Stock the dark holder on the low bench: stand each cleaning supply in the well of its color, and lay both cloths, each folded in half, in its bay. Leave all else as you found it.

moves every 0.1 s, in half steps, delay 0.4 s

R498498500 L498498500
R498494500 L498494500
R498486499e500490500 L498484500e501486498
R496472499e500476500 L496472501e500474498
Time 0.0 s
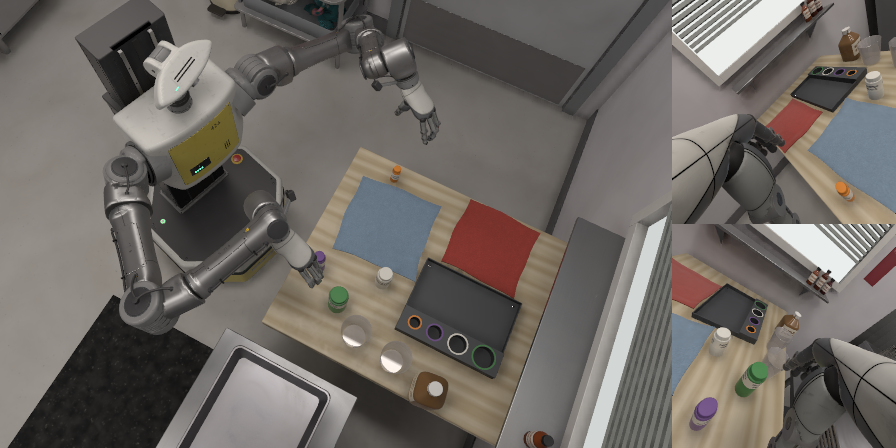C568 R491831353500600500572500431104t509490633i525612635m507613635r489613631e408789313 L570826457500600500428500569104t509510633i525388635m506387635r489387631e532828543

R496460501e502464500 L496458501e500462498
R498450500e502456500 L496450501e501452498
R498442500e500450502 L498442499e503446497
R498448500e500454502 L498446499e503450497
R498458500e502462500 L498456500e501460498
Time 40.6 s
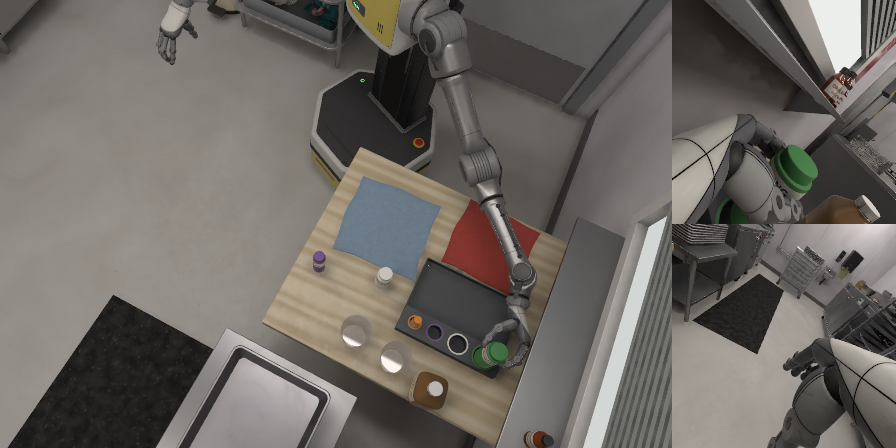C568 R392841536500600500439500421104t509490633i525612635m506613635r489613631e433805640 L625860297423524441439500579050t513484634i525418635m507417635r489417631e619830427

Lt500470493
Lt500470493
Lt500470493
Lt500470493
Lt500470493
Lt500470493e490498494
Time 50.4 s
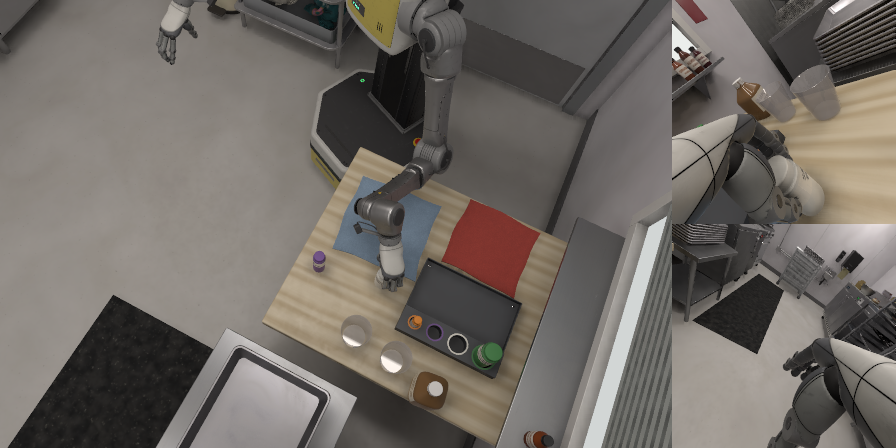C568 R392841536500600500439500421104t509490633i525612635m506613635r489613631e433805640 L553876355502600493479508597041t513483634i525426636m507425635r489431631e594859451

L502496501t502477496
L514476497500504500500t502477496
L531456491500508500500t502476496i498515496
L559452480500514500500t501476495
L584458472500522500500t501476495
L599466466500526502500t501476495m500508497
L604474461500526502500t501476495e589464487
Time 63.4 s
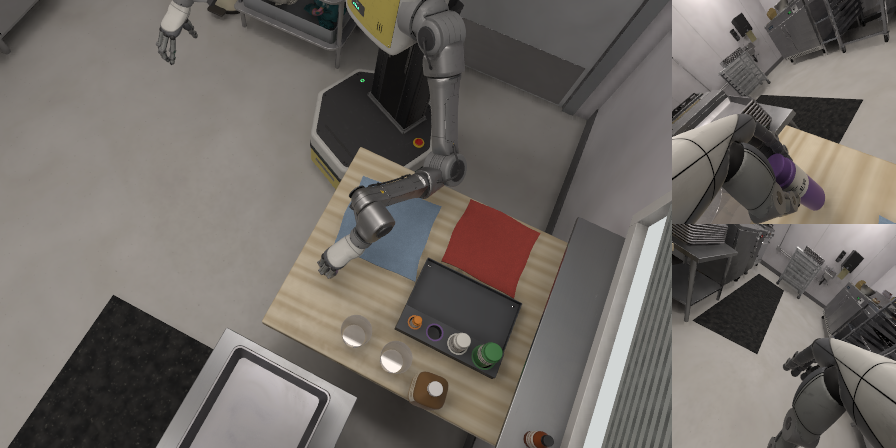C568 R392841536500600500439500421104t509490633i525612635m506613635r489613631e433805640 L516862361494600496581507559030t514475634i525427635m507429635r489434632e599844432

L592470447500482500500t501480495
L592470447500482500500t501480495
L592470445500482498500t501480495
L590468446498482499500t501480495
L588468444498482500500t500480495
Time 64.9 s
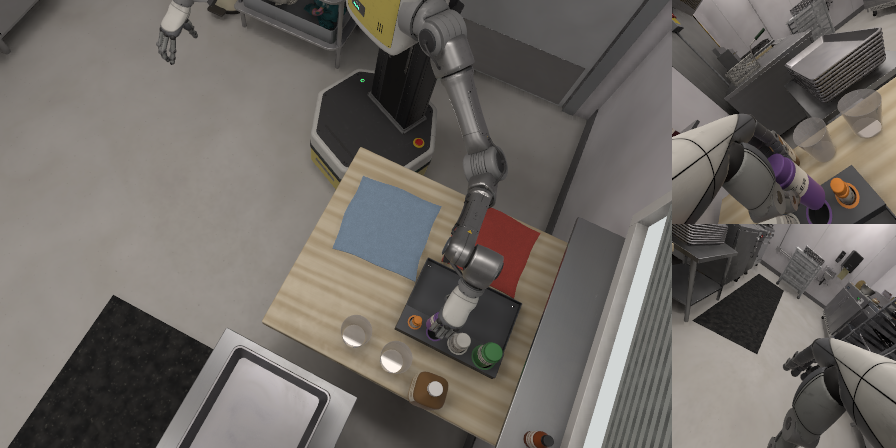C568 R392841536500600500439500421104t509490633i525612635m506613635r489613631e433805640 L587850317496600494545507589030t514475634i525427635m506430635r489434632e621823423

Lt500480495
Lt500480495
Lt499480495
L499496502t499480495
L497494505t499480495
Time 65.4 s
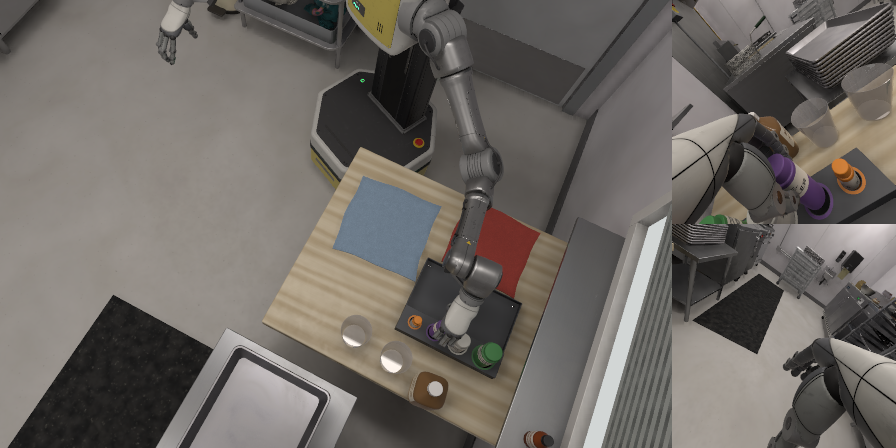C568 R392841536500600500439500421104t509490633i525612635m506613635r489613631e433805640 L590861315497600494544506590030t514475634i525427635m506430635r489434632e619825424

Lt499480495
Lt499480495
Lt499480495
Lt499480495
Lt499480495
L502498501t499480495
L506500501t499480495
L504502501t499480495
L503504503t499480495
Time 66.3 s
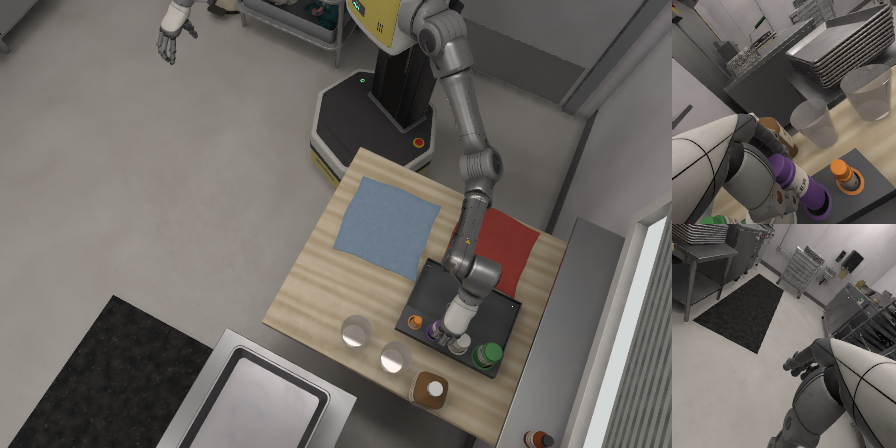C568 R392841536500600500439500421104t509490633i525612635m506613635r489613631e433805640 L590861315497600494544506590030t514475634i525427635m506430635r489434632e619826424

L501506504t499480495
L500508502t498480495
L500512502t498480495
L500514502t498480495
L500520502t498480495
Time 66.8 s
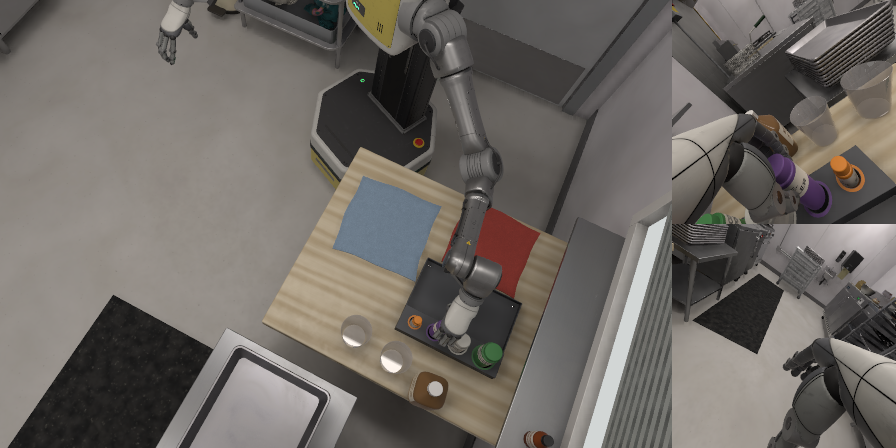C568 R392841536500600500439500421104t509490633i525612635m506613635r489613631e433805640 L590862315497600494544506590030t514475634i525427635m506430635r489434632e619826425

L499524502t498480495
L499524502t498480495
L501518504t498480495
L500508502t498480495
Lt498480495
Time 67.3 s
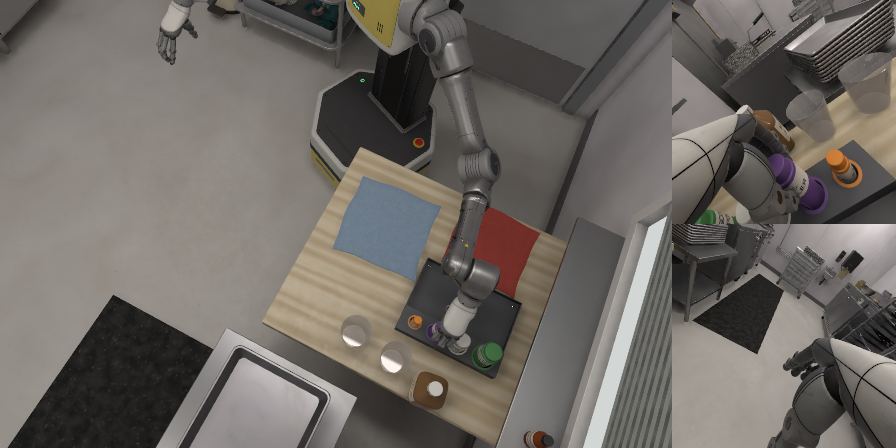C568 R392841536500600500439500421104t509490633i525612635m506613635r489613631e433805640 L590868315497600494544506590030t514475634i525427635m506430635r489434632e618827425

Lt498480495
Lt498480495
Lt498485496i499508498m500506497
R500500502 L501498504t499495499i500503499m500502499
Lt500501500i500499500m500499500
L500496502r500499500
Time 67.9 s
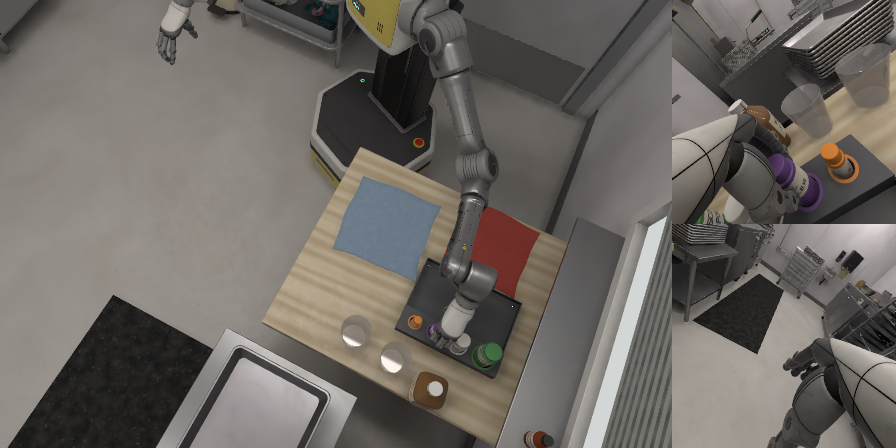C568 R392841536500600500439500421104t509490633i525612635m506613635r489613631e433805640 L590871315497600494544506590030t514475634i525427635m506430635r489434632e617829426

L500492502i500499500m500499500r500498500
R500498502 L500468502t500501500i500499500m500499500
R500496502 L497442505t500502500i500497500m500497500r500496500
R502490500 L480432521500504500500t499506500i500493500m500492500r500492500e509496502
R501484498500502500500 L461436542500510500500t499508500i500490500m500488500r500486500
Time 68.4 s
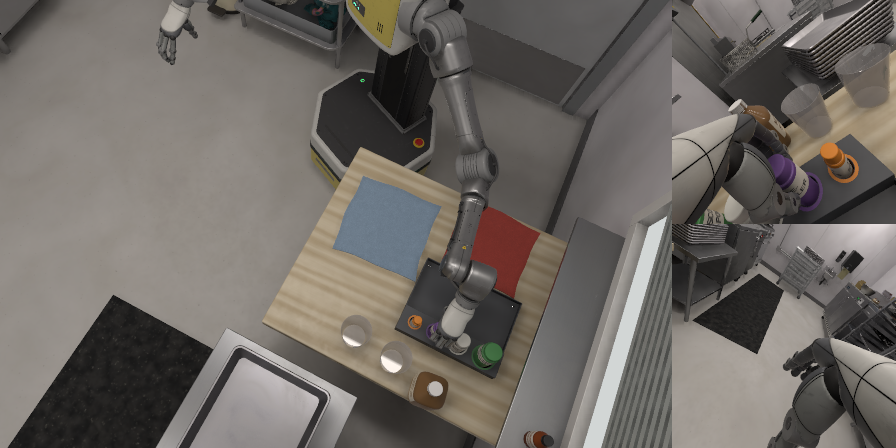C568 R392841536500600500439500421104t509490633i525612635m506613635r489613631e433805640 L590871315497600494544506590033t514477634i525426635m506428635r489433632e617829426

R501484494500504500500 L441454563500516500500t499506500m500489500r500485500
R502486489500504500500 L428474577500520500500
R501490487500504500500 L422486580502522501500
R502490489500504500500 L421490582502522501500t500499500
R502492489498504500500 L419490583502522501500t500499500
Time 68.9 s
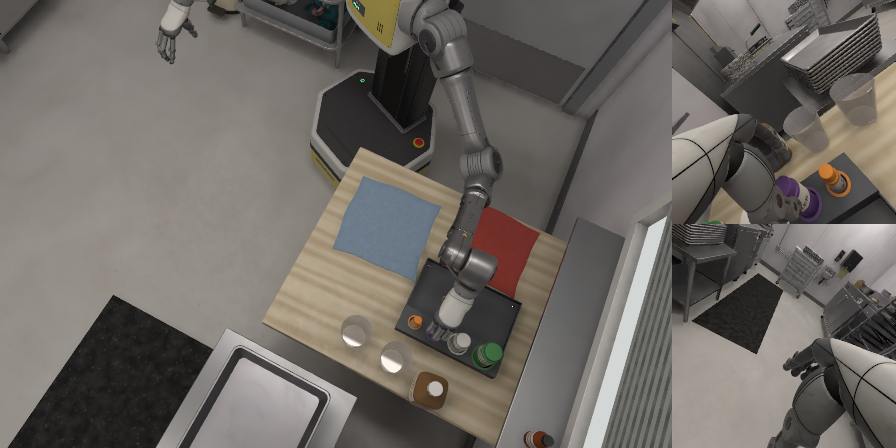C568 R392839535500600500438500422104t509490633i525612635m506613635r489613631e433805639 L585857321497600493548507588049t513483634i525417635m506418635r489422632e620828427

R502494489498506500500 L419492583502522501500
R502494489 L419492583502522501500
R502494489500504500500 L419494583502522500500
R504494489500504500500 L421494582502522500500
R504496489500504500500 L421494582502522501500e477520507
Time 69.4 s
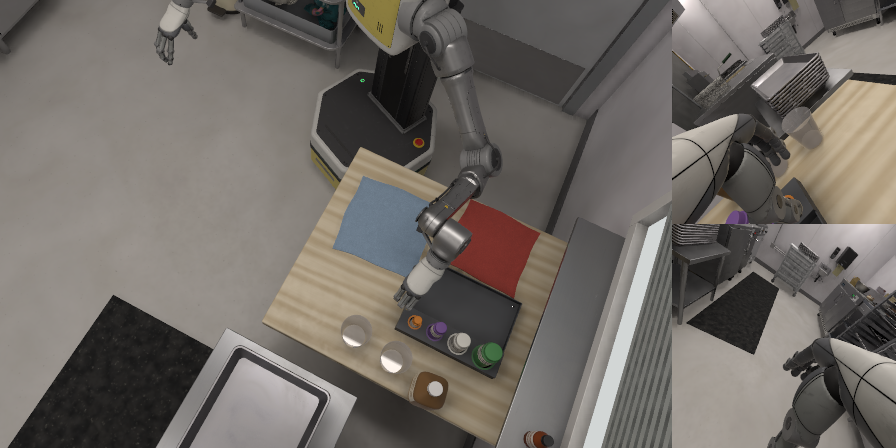C568 R392837531500600499435500424104t509490633i525612635m506613635r489613631e431805636 L564854342496600494564507577053t513484634i525415635m506414635r489414632e623835434

R501496487500504500500 L419494583502522501500e470522505
R501494487500504500500 L419494583502522501500
R502494489500504500500 L419494583502522501500
R504496489500506500500 L419496583502522501500
R504496489 L419496581500522500500
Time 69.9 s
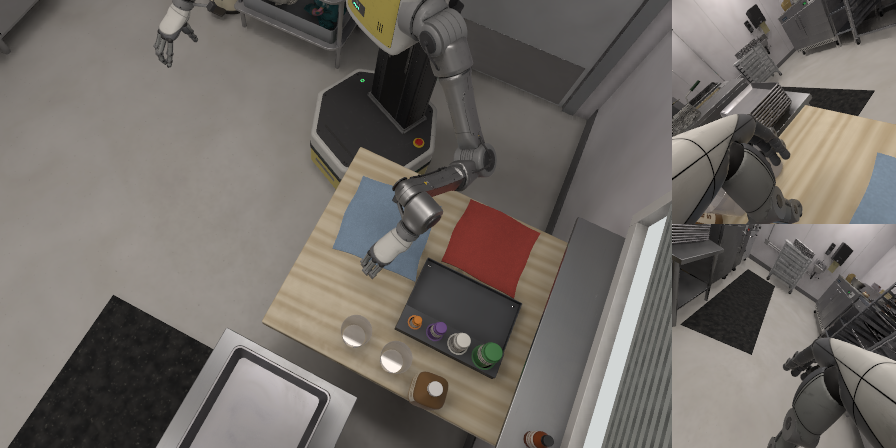C568 R393836528500600500432500427104t509490633i525612635m506613635r489613631e429806632 L542852364495600495577507563053t513484634i525415635m506414635r489414632e620841438

R504496489500504502500 L419496581500522500500
R502496489500504502500 L420494581502522501500e450514497
R502496489500504500500 L424494580502522501500e446514498
R502496489500504500500 L426496577502522501500
R504498489498504500500 L432496570500518502500
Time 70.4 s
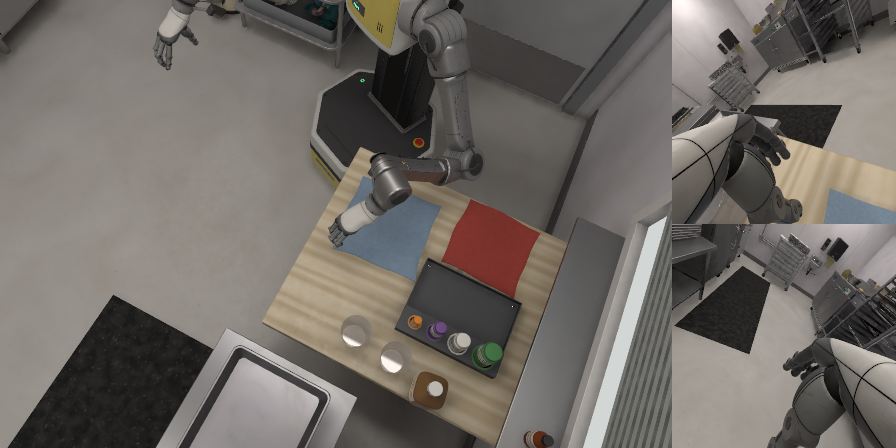C568 R393835525500600500429500430104t509490633i525612635m506613635r489613631e428808627 L520851385495600496588506547053t513484634i525415635m506414635r489414632e612845438

R503498493 L459498545500510502500
L488498517
L500498502
hold
L500498500500502500500
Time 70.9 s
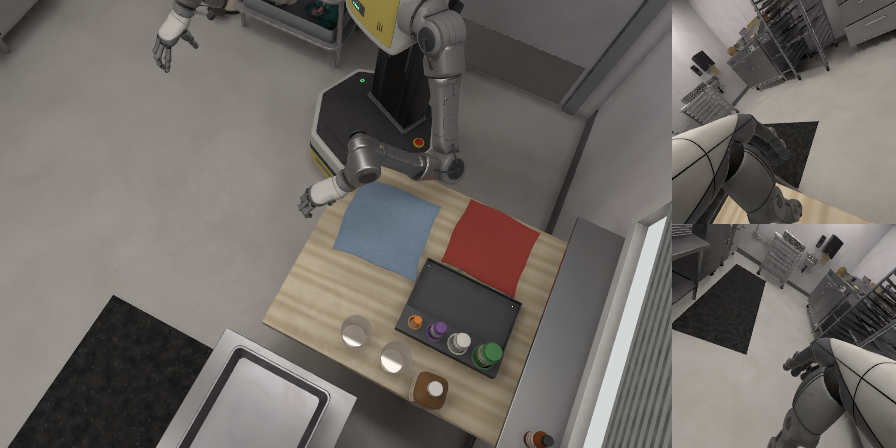C568 R393835521500600499426500433104t509490633i525612635m506613635r489613631e427809624 L501851405494600497595507530053t513484634i525415635m506414635r489414632e599848437

hold
L502498500500500500500 B499501503
B498506511
B495513524
B492519536
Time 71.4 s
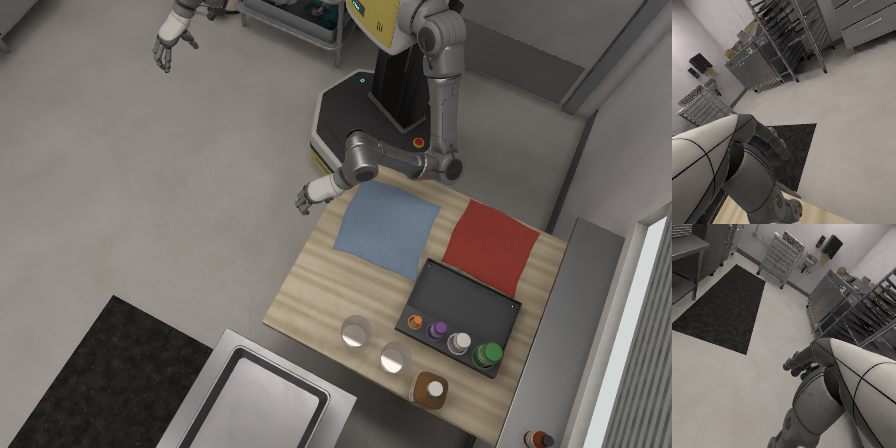C568 R393835521500600499426499433104t509490633i525612635m506613635r489613631e427809623 L500851406494600498596507529053t513484634i525415635m506414635r489414632e598848437

B489525547
L504498501 B487530557
B484533565
B483536571
B482539576
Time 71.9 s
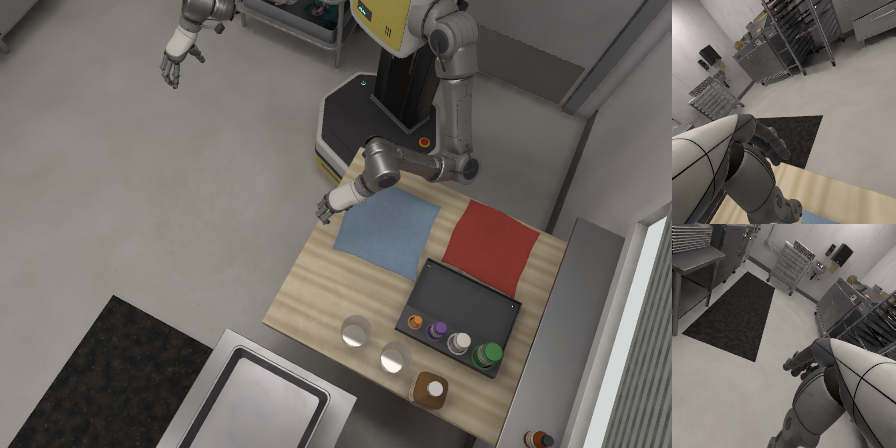C568 R403835504500600499432499427104t509490633i525612635m506613635r489613631e427809612 L519851398494600497593507537053t513484634i525415635m506414635r489414632e611848437

B481539577
B481539576
B483537573
B484535568
B486531561
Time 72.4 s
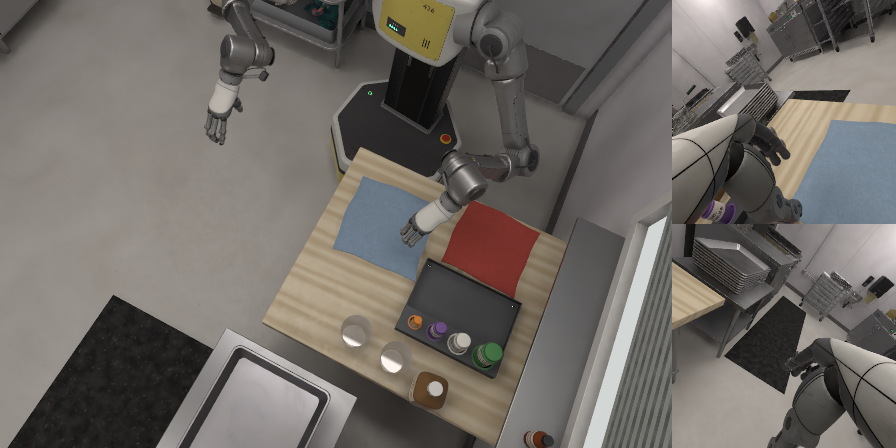C568 R441835455500600499453500412104t509490633i525612635m506613635r489613631e437809568 L581851383495600496580507560053t513484634i525415635m506414635r489414632e657848443

B488527552
R497498503500500500500 B491521541
B493515529
B496509517
hold
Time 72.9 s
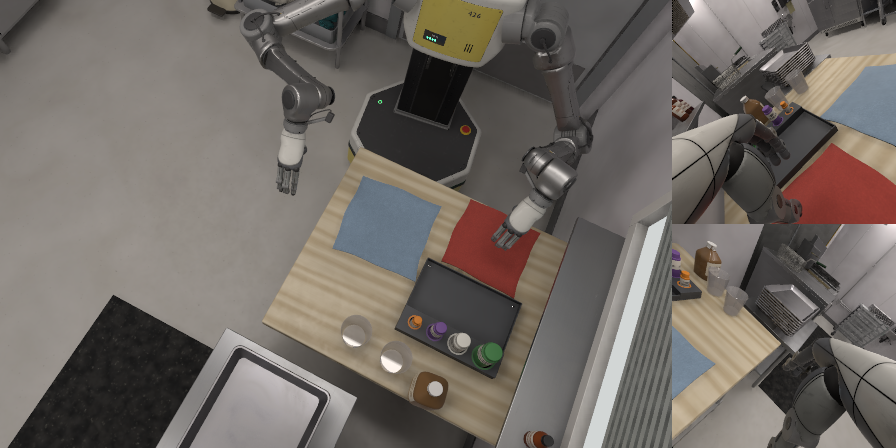C568 R490834419500600500477500403104t509490633i525612635m506613635r489613631e458809526 L643851384496600495563507578053t513484634i525415635m506414635r489414632e703848463

R499500502
hold
hold
hold
R512500499500502500500t500503501i500497501m500497500r500497500 L472500503500498500500t499503500i500496500m500497500r500497500
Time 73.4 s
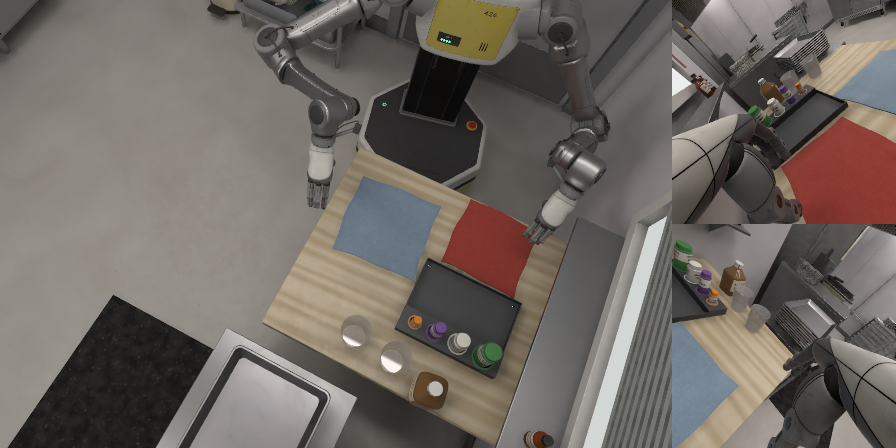C568 R506834411500600500484500401104t509490633i525612635m506613635r489613631e468809512 L661851388496600494557507582053t513484634i525415635m506414635r489414632e718848473

R524506496500506500500t501506501i500494501m500493500r500493500 L439504504500494498500t499506500i500494500m500495500r500494500
R532522495500508500500t501509500i500491500m500490500r500490500 L413512506501492498500t499505500
R538538495500508500500t502510500i500490500m500489500r500489500 L401522507501490498500
R540550497500508498500t502509500i500491499m500489500r500490500 L395528507501490498500
R541552499500508498500t502510500i500491500m500489500r500490500 L395528508501490498500
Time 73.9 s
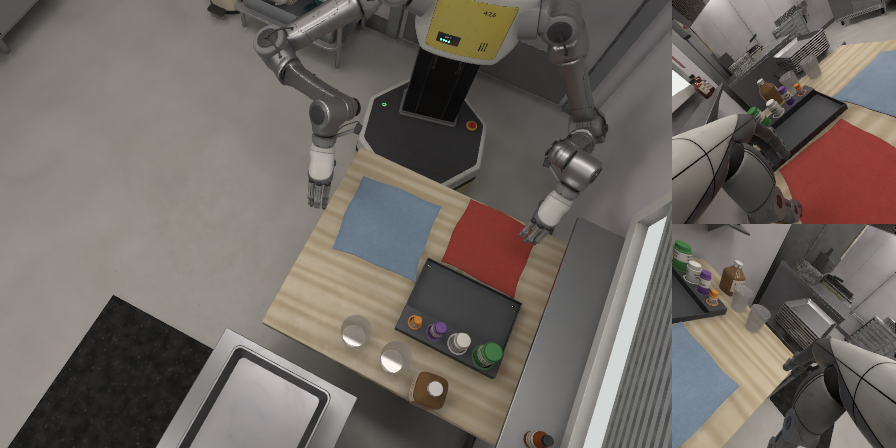C568 R507835411500600500483500401104t509491633i525611635m506611635r489612631e468809511 L657851388496600494556507583056t513485634i525413635m506413635r489413632e717848472

R541554500500508500500t501504500i500496500m500495500r500495500 L395528508501490498500
R542554502500508500500t501504500i500495500m500495500r500495500 L395528508500490498500
R540552505498508500500t500501500i500499500m500499500 L395528508500490498500
R539552507498508500500t500508500i500495500m500497500 L396528510500490500500
R540552511500508498500t500501500i500499500m500499500 L396530510502492500500
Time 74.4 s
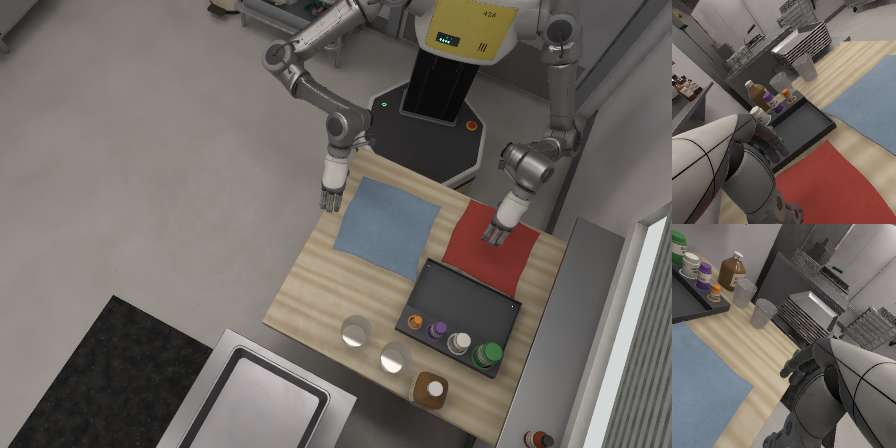C568 R517847410501600500475500403072t511506634i525595635m506594635r489595631e475818507 L630858389500600496548504588064t512489634i525409635m506409635r489408632e698854465

R540554513500508498500t500502500i500499500 L398532510501492498500
R538558514500508500500t500499500e530538503 L399534509500490498500e438490480
R536562514500508500500e530536505 L406540510500490500500e460480470
R529562512500506500500i500499500e527534510 L430546508500494500500e477482473
R518556508500504500500e521528511 L456544506500496500500e491488481
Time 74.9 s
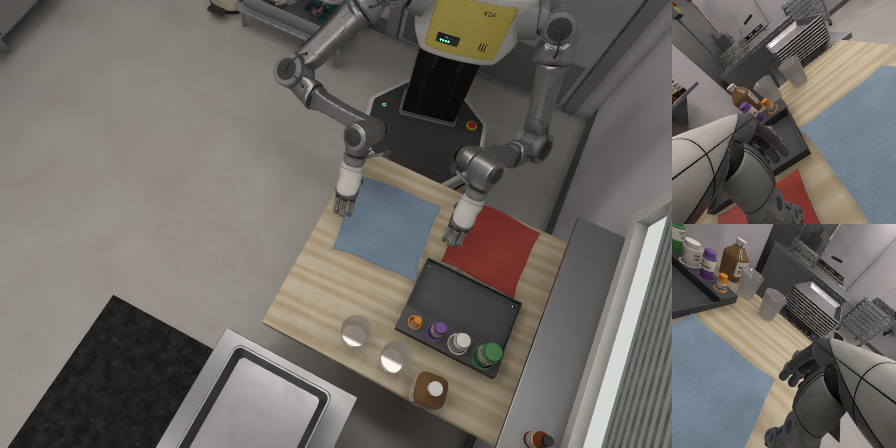C568 R528862411502600499468500405064t512511634i525591636m506591635r489592631e483830506 L602866392502600498539501592064t512489634i525409635m506409635r489408632e675858462

R512532505 L482528502e499492488
R504508501 L498510500500500502500
hold
L502498501
hold
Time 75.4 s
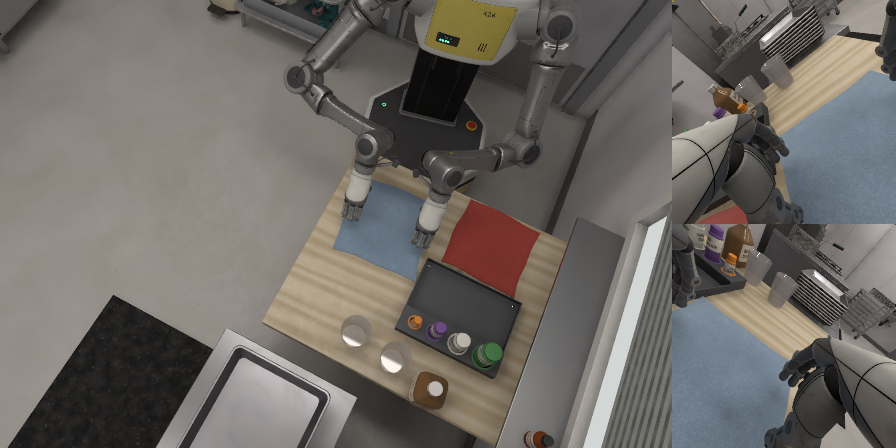C568 R535877414502600500462500407064t512511634i525591635m506591635r489592631e490839508 L582877394504600498533500594064t512489634i525409635m506409635r489408632e663854457

hold
R502498501 L504498501
R504498501 L506498501
hold
hold
R502514500 L502516501
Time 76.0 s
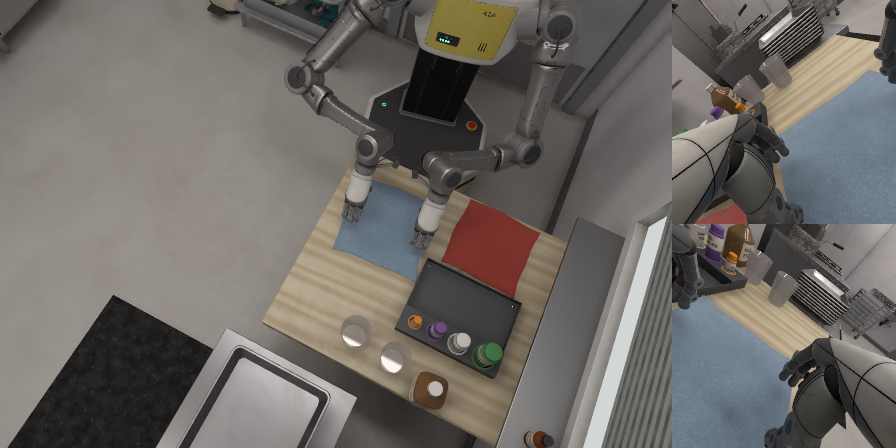C568 R535878414502600499463500407064t512511634i525591635m506591635r489592631e490840508 L582878393503600499533500594064t512489634i525409635m506409635r489408632e664854456

R501530498498498500500 L502532500500498500500
R501538498 L502540500
R500536498 L502538500500498500500
R500530500 L502530500
R502524501 L502522501
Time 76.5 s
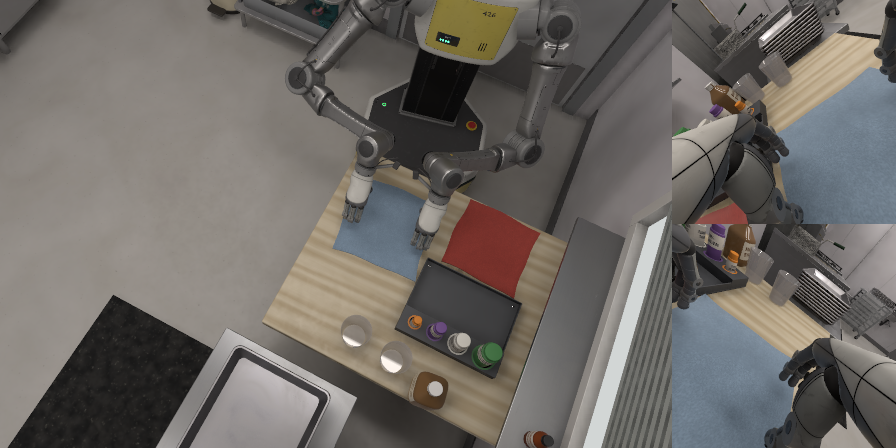C568 R535880414502600499463500407064t512511634i525591635m506591635r489592631e491841508 L583880393503600499533500594064t512489634i525409635m506409635r489408632e665854457

R502518501 L502518501
R502512501 L502514501
hold
hold
hold
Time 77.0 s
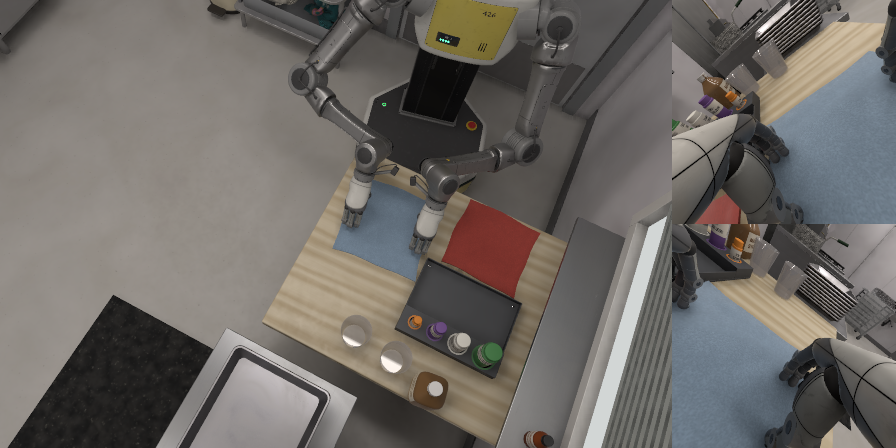C568 R535889413502600499463500407064t512511634i525591635m506591635r489592631e493844511 L583889393504600499532500595064t512489634i525409635m506409635r489408632e665856460

Rt501503500i500497500m500497500r500496500 Lt501495500i500504500m501503500r500503500
Rt501505500i500495500m500495500r500495500 Lt501494500i500506500m501505500r500505500
Rr500495500 L502504501
Rt501505500i500495500m500495500r500495500 Li500506500m500505500r500505500
R500504502t501505500i500495500m500495500r500495500 Lt501496500i500505500m500505500r500505500
Ri500495500r500495500 Lt501496500i500505500m500505500r500505500
Rt501505500i500495500m500495500r500495500 Lm500505500r500505500
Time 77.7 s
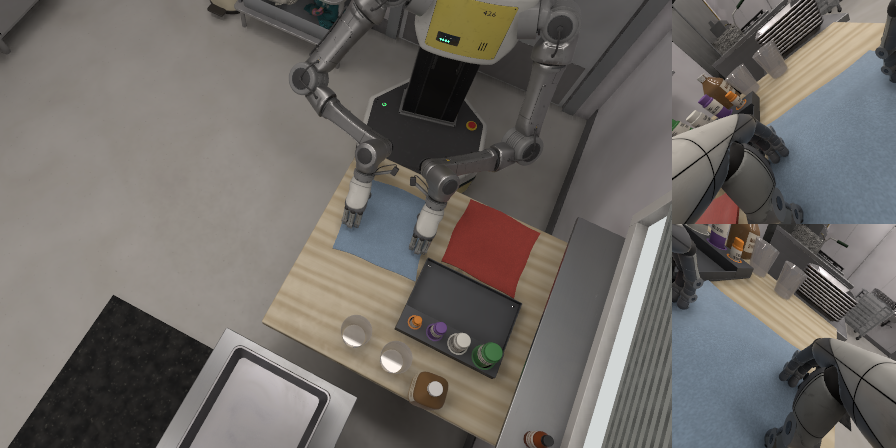C568 R535889413502600498463499407063t512511634i525590635m506590635r489589631e494844511 L583889393503600498532501595061t512488634i525410635m507411635r489411632e665856460

Rt501505500i500495500m500495500r500495500 Lt501496500i500505500m500505500r500506500
Ri500495500r500495500 L502504501t501495500m500505500r500506500
R500504502t501505500i500495500m500496500r500495500 Li500504500m500504500r500506500
Rt501505500i500495500m500496500r500495500 Lt501495500i500504500m500505500r500506500
Ri500495500m500496500r500495500 Lt501495500i500504500r500506500
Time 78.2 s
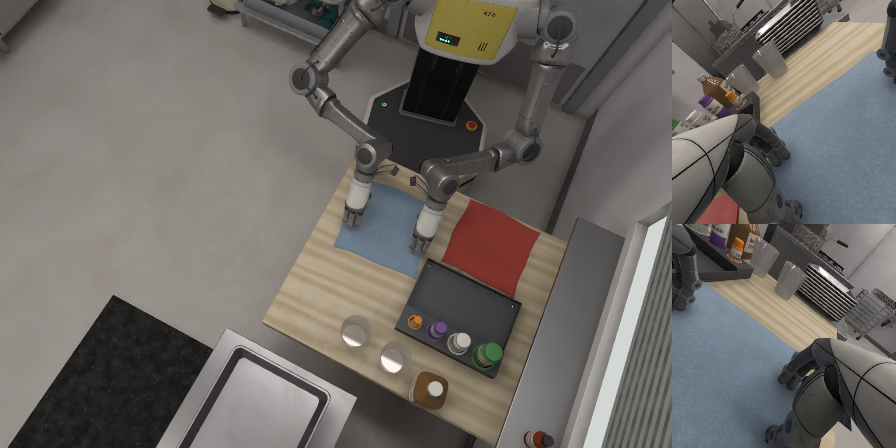C568 R535889413502600498463499407053t513515634i525584635m506584635r489582631e494844511 L583889393503600498532501595052t513484634i525416635m507417635r489418632e665856460

Rt501505500i500495500m500496500r500495500 Lt501495500i500504500m500505500r500506500
Rt501505500i500494500m500496500r500495500 Lt501495500i500504500m500505500r500506500
Rt501505500i500494500m500496500r500495500 Lt501495500i500504500r500506500
Rt501505500i500494500m500496500r500495500 Lt501495500i500504500m500505500r500506500
Rt501505500i500494500m500496500r500495500 Lt501495500i500504500m500505500r500506500
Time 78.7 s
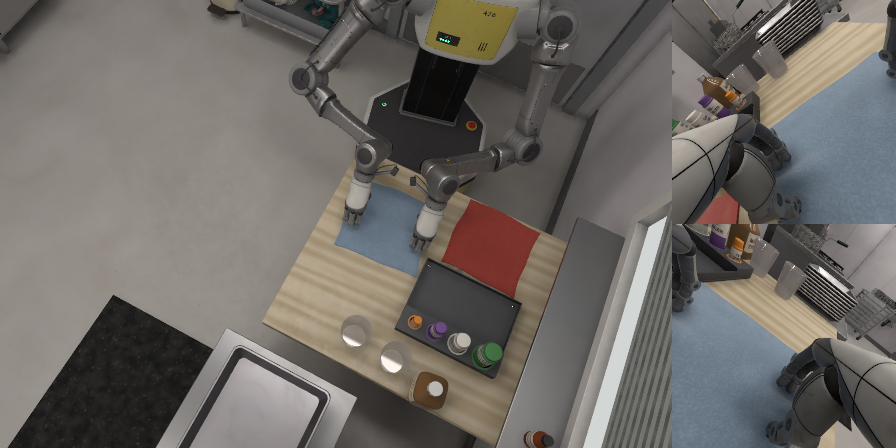C568 R535889413502600498463499407043t513519634i525579636m506578635r489574631e494844511 L583889393503600498532500595042t514480634i525420635m507423635r489428632e665856460

R500504502t501505500i500494499m500496500r500495500 Lt501494500i500504500m500505500r500506500
Rt501505500i500493499m500496500r500495500 Lt501494500i500504500m500505500r500506499
Rt501506500i500494500m500496500r500495500 Lt501494500i500504501m500505500r500506499
Rt501506500m500496500r500495500 Lt501494500m500505500r500506500
Rt501506500i500495500m500496500r500495500 Lt501494500i500504500m499506500
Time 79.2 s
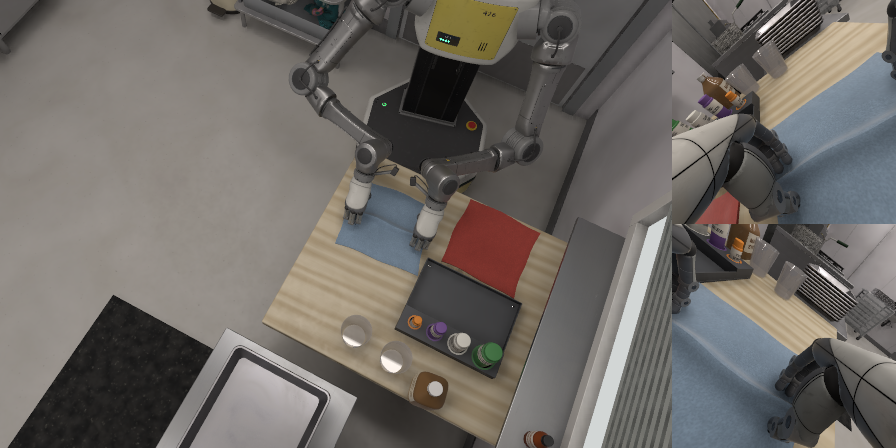C568 R535889413502600498463499407033t514524634i525572636m506573635r489566631e494844511 L583889393503600499532500595032t514475634i525425635m507429635r489437632e665856460

Rt501506500i500494500m500496501r500495500 Lt501493500i500506500m499506500r500505500
Rt501506500i500494500m500496501r500495500 Lt501493500i500506500m500506500
Rt501507500i500494500m500495500r500494500 L502504501t501492499i500505500m500507499
Rt501508499i500492499m500494499 Lt501492499i500507500m500507499
Rt501509499i500492499m500494499 Lt501492499i500507499m500508498
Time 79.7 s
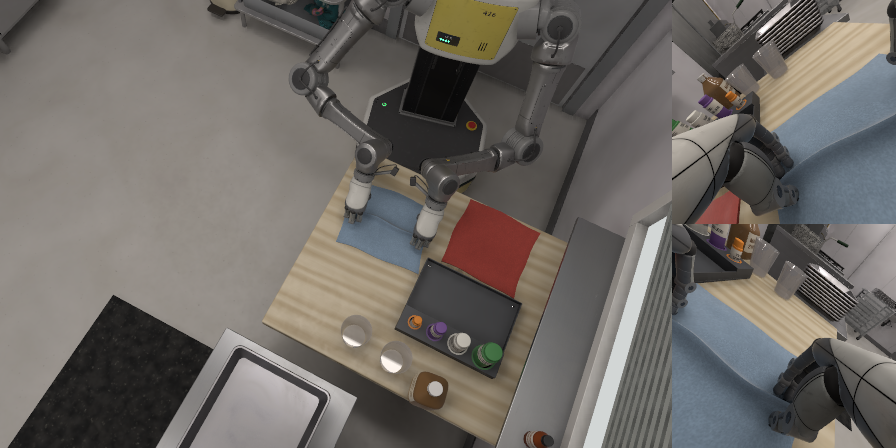C568 R535889413502600498463499407020t515530634i525565636m506567635r489558632e494844511 L583889393503600498532500595019t515468635i525430636m507435636r489445632e665856460

R500504502t501504499i499492498m500494500 Lt501492499i500507499m500507499
Ri499493498m500495500 Lt501497499i500508499m500507499
R500504502m500494500 Lt501493498i499504499m500503499
Rt501510498i499498499m500498498 Lt502485496i498507498m499505497
Rt502516496i498495498m499497498 Lt503478493i498509496m499506496
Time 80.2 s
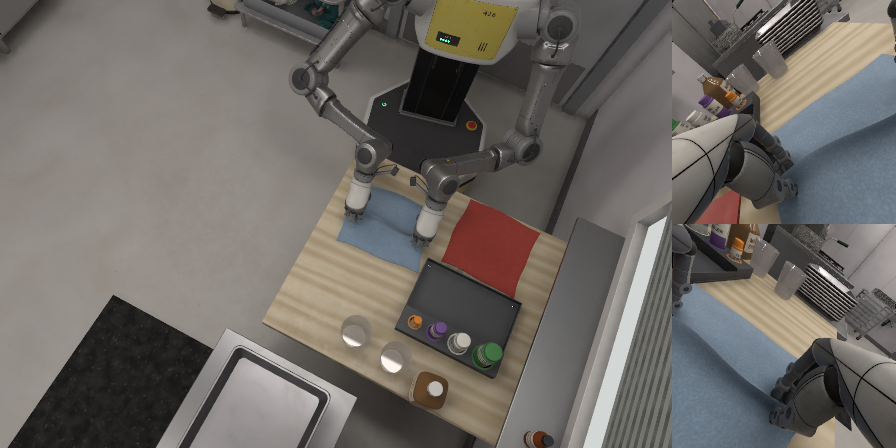C568 R535889413502600498463499407010t516533635i526557636m507560635r489552632e494844511 L583889393503600499532500595006t516463635i525438636m507442636r489449631e665856460

Rt503522494i497491497m499495497 L503504503t503476492i498510495m499507496
Rt502522493i497490496 Lt503477492
Rt502521493i498489496m500495498 Lt503478492i498510496
Rt502522493 Lt502478492
Rt502522493i498490496 Lt502479492
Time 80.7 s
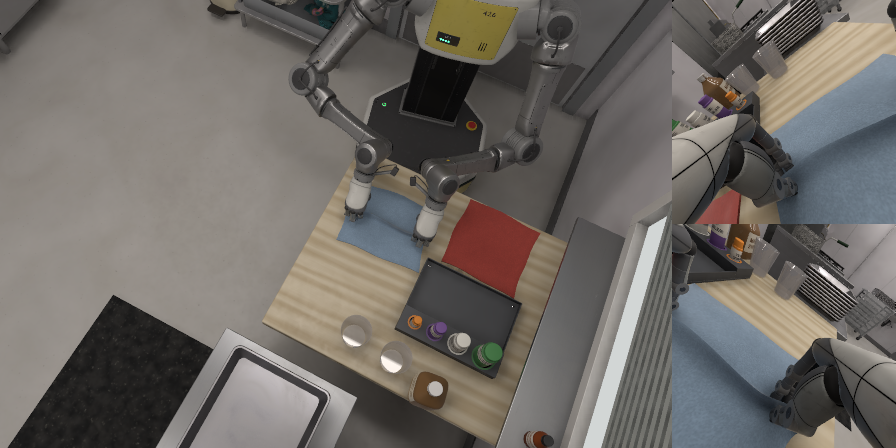C568 R535889413502600498463499407005t516535635i525554636m507558636r489551632e494844511 L583889393503600499532500595003t516462635i525442636m507443636r489449631e665856460

Rt503522493m500496498 Lt502479492
Rt503522493m500495498 Lt502478492
R500496502t503522493 L500496502t502478492
R500484502t502522493 L500482502t502478492
R500470502t502522493 L502468500t502478492
R500458502t502522493 L502458501t502479492
R502456501t502522493i497489496 L502456501t502479492
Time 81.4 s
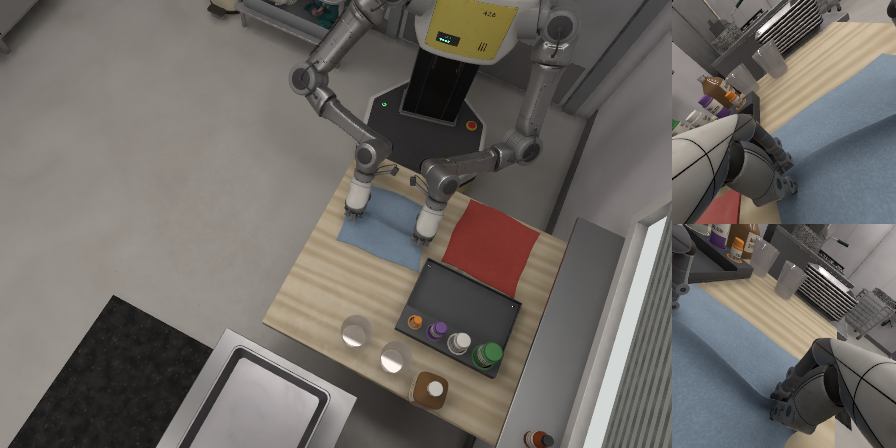C568 R535889413502600499463499407002t516536635i525553635m507556635r489551632e494844511 L583889393504600499532500595002t517461635i525442635m506443636r489449631e665856460

R502456500t502522493 L500458500t502479492
R500466500t502522493 L500468500t502479493
Rt502521493 L502482501t502479493
Rt502521493i498487495 L502494501t502479493
R502498501t502521493 Lt502479492
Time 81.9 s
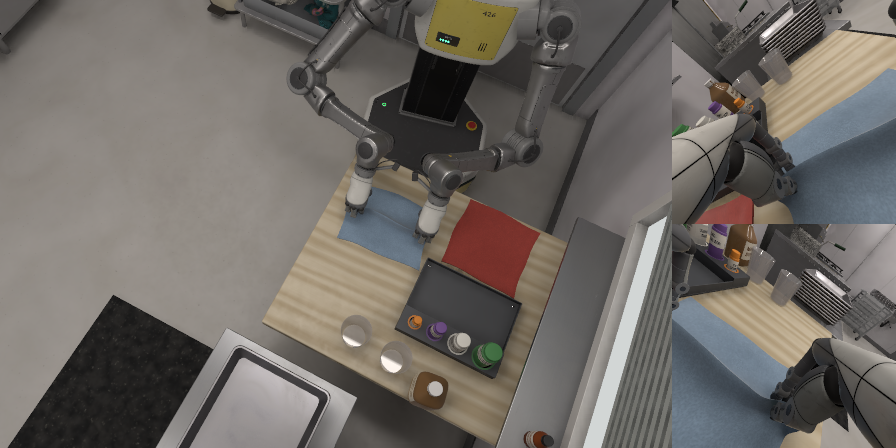C568 R535880413502600498463499407002t516537635i524554636m507556635r489551632e492842510 L583880393503600499532500595001t517460635i525442635m506443636r489449631e664855458

Rt502521493 Lt502479492
Rt502521493 Lt502479492
Rt502521493 Lt502479492
Rt502521493 Lt502479492
R502482500t502521493 L502482500t502479492
R505452495t502521493e491480478 L505454495t502479492
R511430485t502521493 L511432485498500500500t502479492
R518424473498500500500t502521493 L518424471496500501500t502479492e503470462
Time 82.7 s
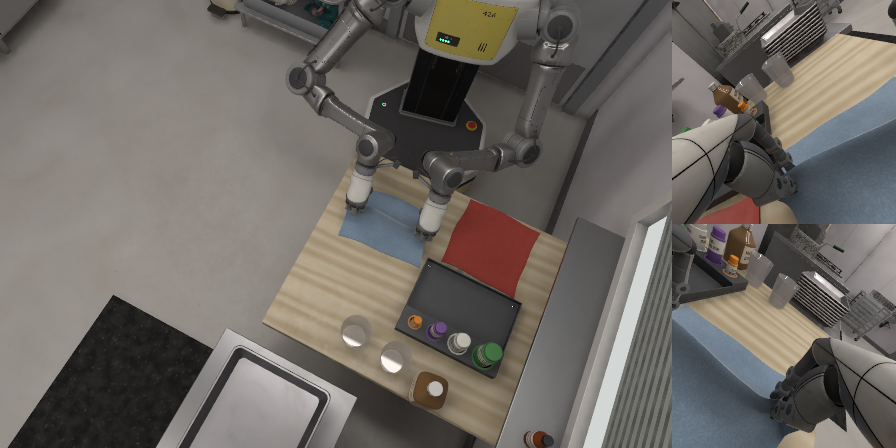C568 R535877413502600499463499407001t516538635i525554636m507556635r489551632e492841508 L583877393504600499532500595001t517460635i525442635m506443636r489449631e663854457

R528428461496500501500t502521493 L527430459496500501500t502479492
R533438449495500503500t502521493 L533438447496500501500t502479492
R539450439495500503500t502521493 L537452438494500501500t502479492
R542460435495500503500t502521493 L541462431495500503500t502479492
R545470432493500504500t502521493 L543470428493500504500t502479492
